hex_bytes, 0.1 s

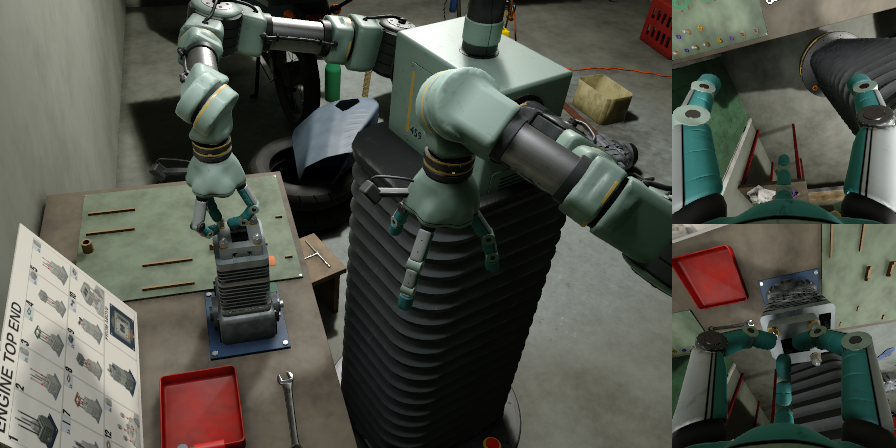R -174 711 854, 0 100 1, 47 -1 88, 21, tips 0 -18 133, 16 10 133, -16 9 132. L 146 585 639, 0 100 0, -51 0 86, 142, tips 0 82 147, 71 -41 147, -71 -41 147. Base. Camera 971, 2 63 77, 100 -3 0

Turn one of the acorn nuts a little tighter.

7E67D88627FF7FF741D9A800800800800800800800800800800800800800800800000800800800800800800800800800800800800
